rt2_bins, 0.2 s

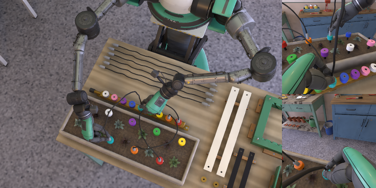R 720 -63 145, -15 61 -78, 98 1 -19, 0, tips 16 39 125, 17 53 126, 7 45 65, -10 42 58, -21 41 52. L 515 10 92, 1 -59 -81, -100 0 -1, 0, tips 16 -39 125, 17 -54 126, 6 -44 69, -10 -42 60, -22 -40 55. Base. Camera 902 270 1413, -31 -20 -93, -40 92 -7

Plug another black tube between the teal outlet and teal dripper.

0 128 128 142 128 128 128 255 128 128 128 128 128 128 128 128 128 128 127 130 128 128 128 128 128 128 128 128 128 255 128 128 128 128 128 128 128 128 128 128 128 128 128 128 128 128 128 128
